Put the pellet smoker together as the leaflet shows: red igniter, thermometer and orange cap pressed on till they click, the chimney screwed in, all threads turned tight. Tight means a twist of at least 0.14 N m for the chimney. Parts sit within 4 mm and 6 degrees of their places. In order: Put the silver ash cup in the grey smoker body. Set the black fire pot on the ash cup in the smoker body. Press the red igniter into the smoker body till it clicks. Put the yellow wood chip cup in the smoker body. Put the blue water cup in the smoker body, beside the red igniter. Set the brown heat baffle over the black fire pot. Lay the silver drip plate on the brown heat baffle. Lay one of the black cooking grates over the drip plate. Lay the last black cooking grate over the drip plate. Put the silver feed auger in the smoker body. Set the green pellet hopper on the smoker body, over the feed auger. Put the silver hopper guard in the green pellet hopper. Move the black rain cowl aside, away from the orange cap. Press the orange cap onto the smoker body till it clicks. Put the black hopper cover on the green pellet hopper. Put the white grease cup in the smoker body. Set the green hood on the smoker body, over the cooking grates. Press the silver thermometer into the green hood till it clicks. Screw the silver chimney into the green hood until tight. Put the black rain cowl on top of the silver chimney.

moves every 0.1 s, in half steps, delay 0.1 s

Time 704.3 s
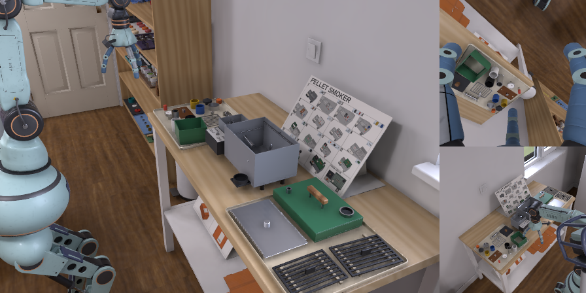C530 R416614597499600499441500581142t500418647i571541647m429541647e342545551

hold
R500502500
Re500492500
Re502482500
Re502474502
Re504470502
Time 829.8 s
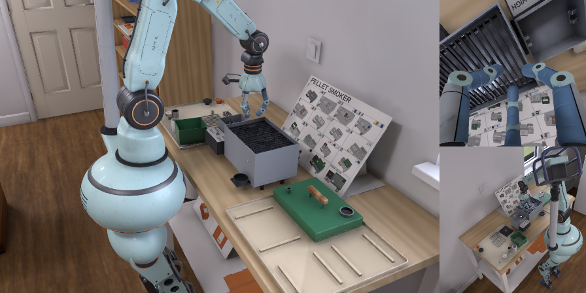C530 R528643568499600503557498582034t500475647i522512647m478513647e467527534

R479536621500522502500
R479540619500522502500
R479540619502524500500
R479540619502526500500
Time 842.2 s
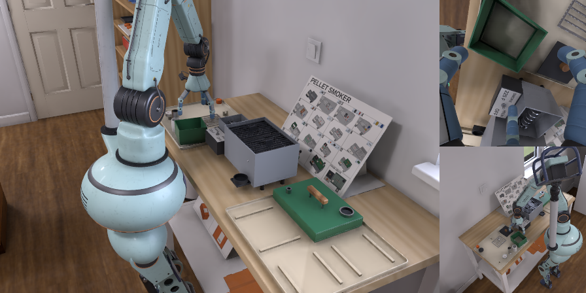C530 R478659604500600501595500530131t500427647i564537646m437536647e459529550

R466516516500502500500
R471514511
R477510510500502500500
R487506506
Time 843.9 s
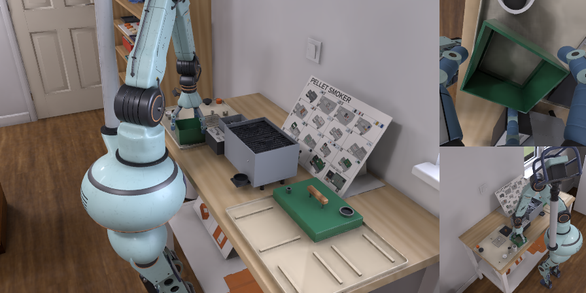C530 R471678608500600500596500528130t500427647i564537646m437536647e462537568

Ri495497500m503498500
Rt500502500i495497500m503498499
Rt500501500i495497500m503498499
Rt500498500i495497500m504498500
Rt500496500i500500501m505498500
Rm505497500
Rt500504501i494497501m505497501
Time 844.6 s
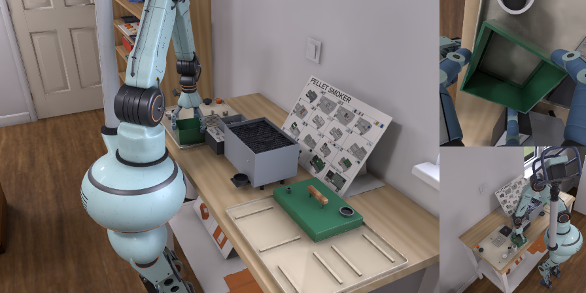C530 R471678608500600500596500529117t500431647i557532646m443533646e462537568

Rt500513501i484491501m513493501
Rt500519501i476487500m521488501
Rt500517500i475487499m523488500
R500494500
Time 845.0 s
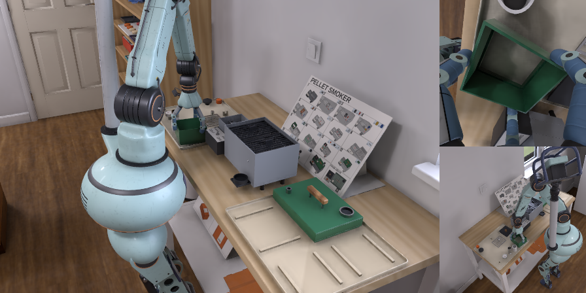C530 R471678608500600500596500529111t500435647i556530647m445530647e462537568

R500480500i475489499
R500458500500490500500m524490499
R500432500500474500500t500512500i475490499
R504414497500458500500
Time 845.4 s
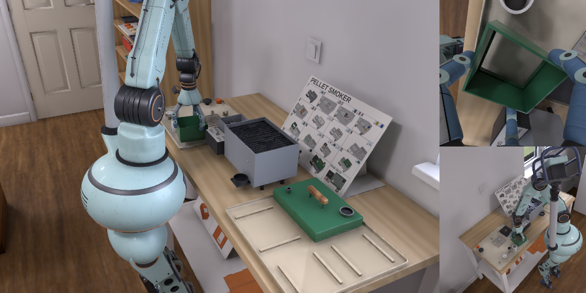C530 R471673608500600500595500531108t500438647i555529647m445529647e460535564

R511404494500444500500i475491499m525491499
R526410488500436500500
R543424481500434500500
R557442475498434500500i474491499m525492499
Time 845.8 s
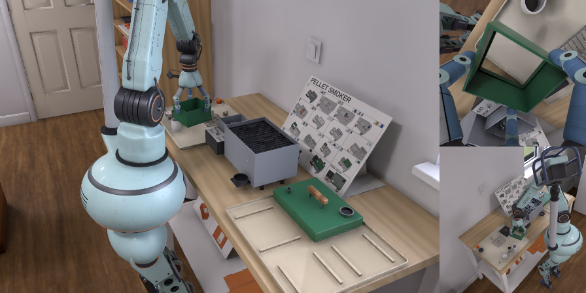C530 R474654606500600500576500566108t500438647i555530647m445529647e456528549

R566456471498434500500
R570468468500434498500
R574476468500434498500i474493499m524493499
R577480465500432498500
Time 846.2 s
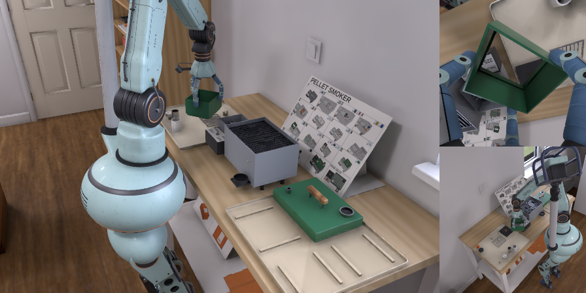C530 R487644600499600500535500594108t500439647i555530647m445530647e456526540

R581482462498432498500
R585486462498438498500
R589492461500440498500m526494500
R576504467500450498500
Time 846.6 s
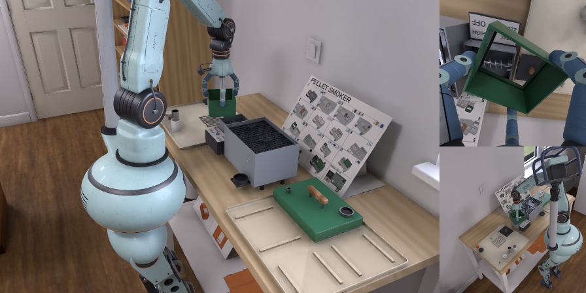C530 R507640591499600500480500598108t500439647i554531647m444530647e461526538

R551522477498468498500
R528524487498482498500
R511512494t500509500i474492499
R504502497
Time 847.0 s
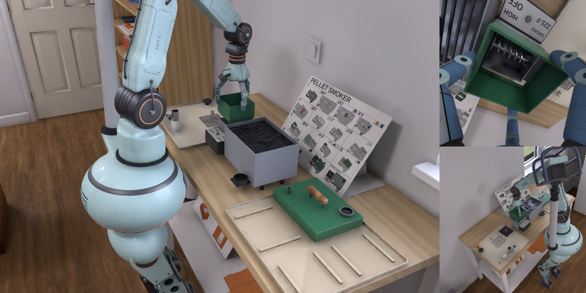C530 R516643587499600500458500591108t500440647i555531647m445531647e466528540

hold
Rt500508501i474493499
R500506500502500500500m526494499
R501520496502498500500
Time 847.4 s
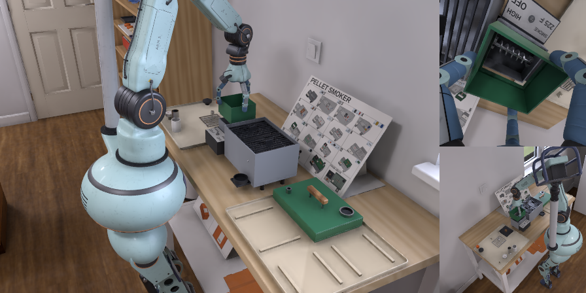C530 R516643587499600499459500591108t500440647i554532647m444531647e466528540

R503526491
R501522496
R500514500502500498500m526495499
R500512500t499507500i473493499
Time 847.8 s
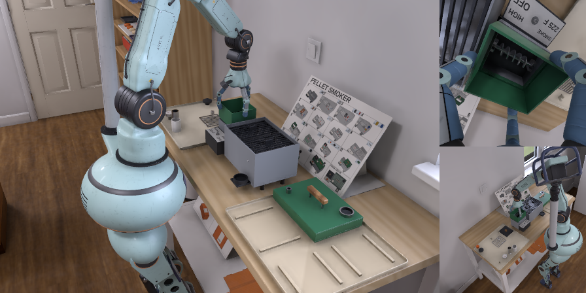C530 R517648586499600500458499591109t500440648i554532647m444531647e468528542

R500510500500500500500
Rm526494499
Rt499506500m527495499
Rt499506500
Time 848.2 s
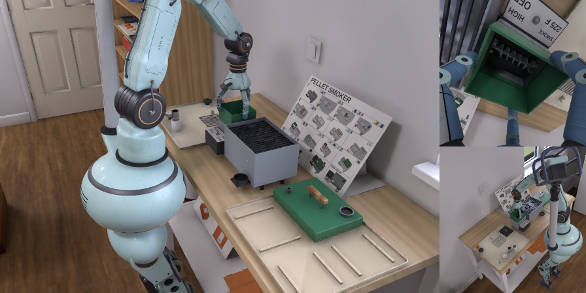C530 R517650586500600500458499591109t500440648i555532647m445532647e469529542

Rt499506500
R500502500t500503500i486496501m513496501
Rt500500501i500500501m500499500
Rt500498500i502501500m498501500
Rt500496500i503502500m497502500
Rt500488499i508505499m492505500
Ri508505500m492505500
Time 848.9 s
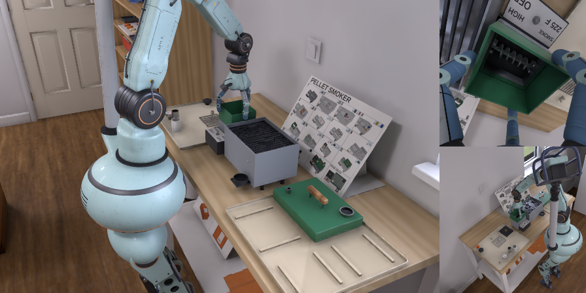C530 R517650586500600501458499591118t500435648i559535647m440534647e469529542

Ri505503500m496503500
Ri501500500
hold
hold
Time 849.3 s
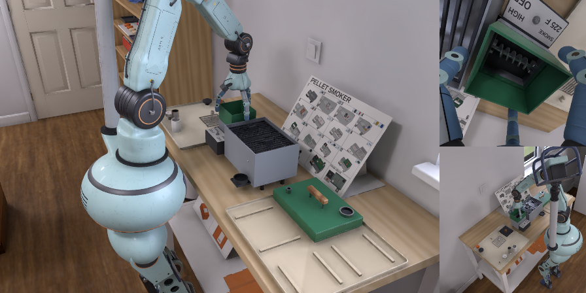C530 R517650586500600501458499591131t500427647i563537647m436537647e469529542

hold
hold
R500492500
R500482500
R500476498
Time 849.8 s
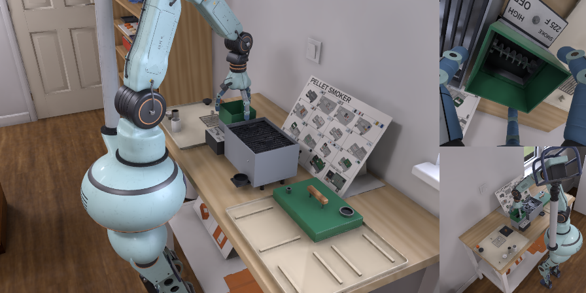C530 R517649586500600501458499591131t500427647i563537647m436537647e468529542

R498472500
R496470511
R491472522t500507500i495497500m505497500
R487482533t500513500i489494500m510494500
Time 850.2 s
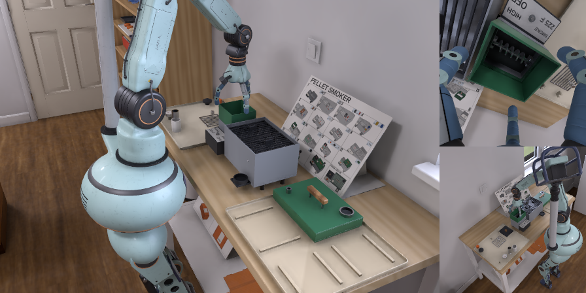C530 R516643587500600501458499591130t500427647i563537647m436537647e465527540

R484488541i490494500m510494500
R483494545i490494500m510494500
R481498548t500503500i490494500m510494500
R481500548t500503500i489494500m510494500
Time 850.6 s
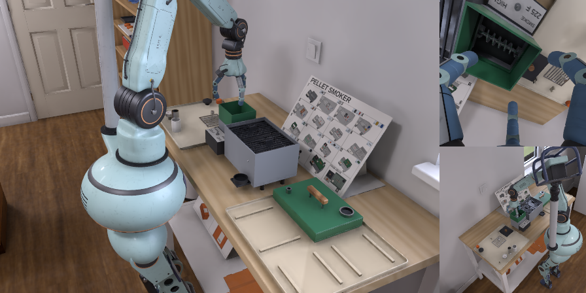C530 R513641596500600500458500591104t500440647i551530647m448530647e465528542

R481502548t500505500i490494500m510494500
R481502548t500507500i490494500m510494500
R481504548t500509500i490494500m510494500
R481504548t500509500i490494500m510494500
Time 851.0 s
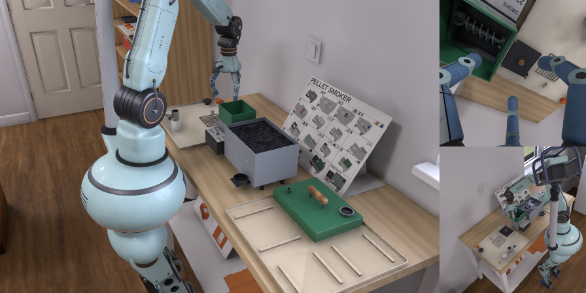C530 R509641607500600500458500591081t500446647i539523647m460523647e466529547

R481504548t500508500i490494500m510494500
R483504545t500511500i490494500m511494500
R481504546502502500500t500512500i490494500m511494500
R481504548t500512500i494497500m509495500
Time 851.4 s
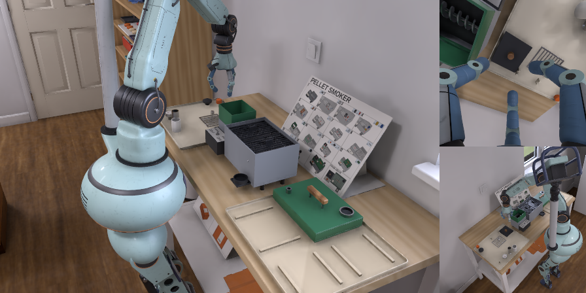C530 R505642617500600500458500591056t500457647i528516647m471516647e466532553

R481504548t500513500i495497500m505497500
R483504547t500513500i497498500m503498500
R481504548t500507497i490494496m510494496
R481506546t500505500i498499500m501499500
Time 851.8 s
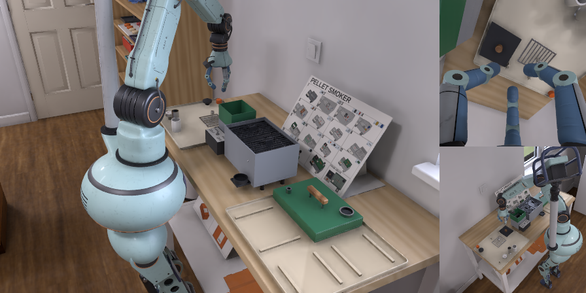C530 R500643629500600501459500591032t500474647i521512646m480512646e467535561

R481508546t500508497i491495496m510494496
R483510545t500501501i503502502m496502502
R483514545500500500500
R483520543
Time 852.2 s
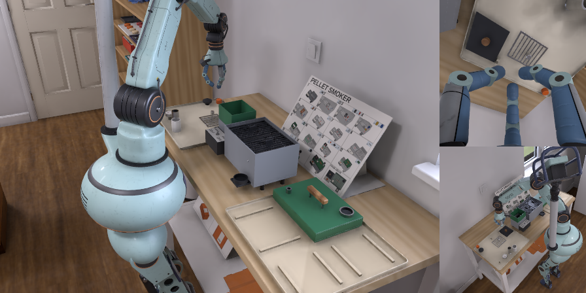C530 R497645637500600500459500591024t500478645i517510645m484509645e467538566

R485524543
R486528537m499501500
R487534533
R490538524
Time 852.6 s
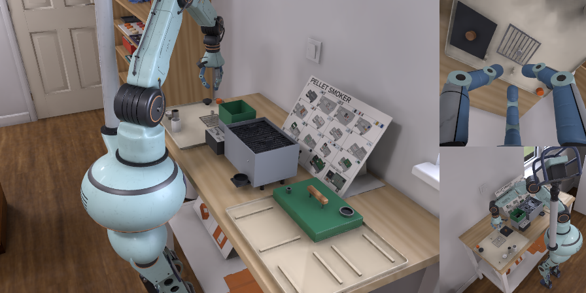C530 R493651646501600500459500591031t500476646i520512647m479512647e467543574

R495538517
R498534511
R499532504
R500526502
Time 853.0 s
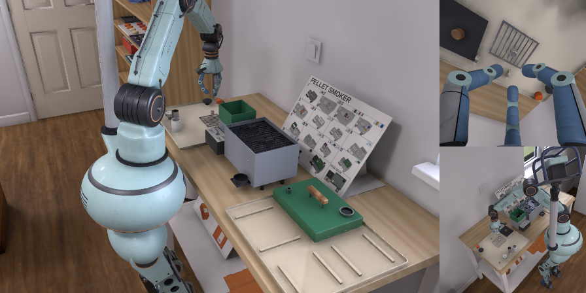C530 R492659649500600500459500591031t500476646i520512647m479512647e468548580

R500522500500502500500
R500514500
hold
hold
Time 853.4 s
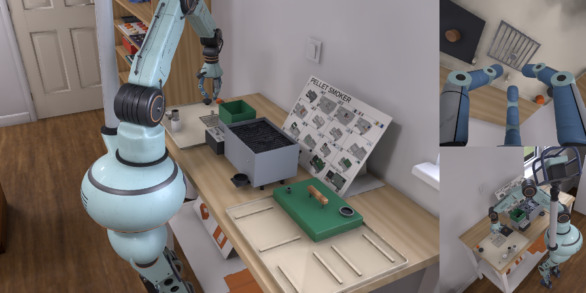C530 R492662649500600500460500591031t500476646i520512647m479512647e468550582

R500522498
R498546498
R498566500500498500500
R500572502
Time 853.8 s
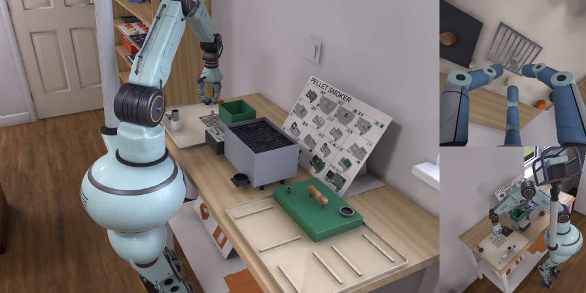C530 R492671649500600500459500591031t500476646i520512647m479512647e470553585

R500568500
R500556500500500500500
R500530500
hold
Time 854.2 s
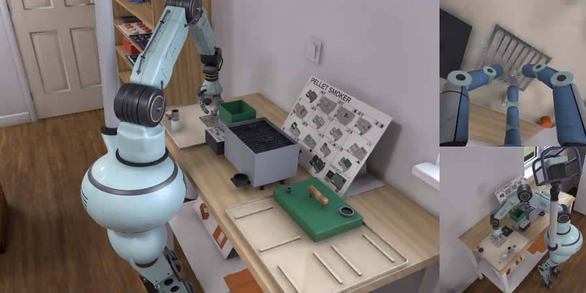C530 R492682649500600500459500591031t500476646i520512647m479512647e471559589

hold
hold
Rt500505500i496497500m504497500
hold
Ri495497500m505497500
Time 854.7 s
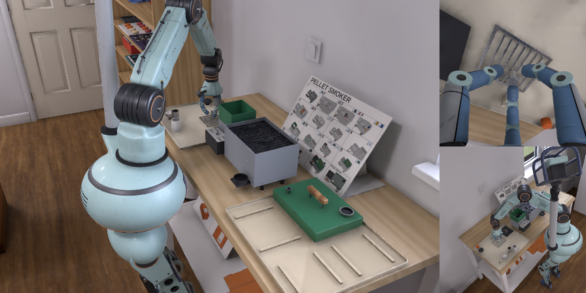C530 R492683649500600500459500591028t500478646i519511647m480511647e471559590

Rt500505500i495497500m505498500
Rt500504500i495498500m505498500
Rt500505500i495497500m505497500
Rt500505500i495497500m505497500
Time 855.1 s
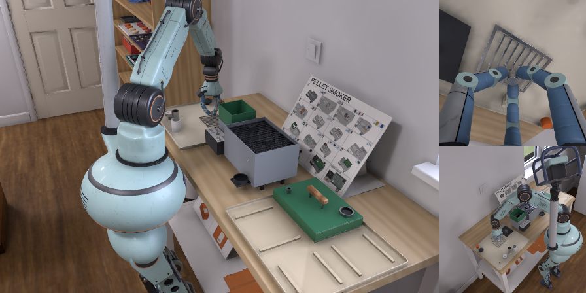C530 R492683649500600500459500591015t500484646i513507647m487508647e471559590

Rt500505500i499500499m505497499
Rt500504498i494496496m506497497
R500502500t500511493i483491489m515491490
Rt500515491i479488486m519488486
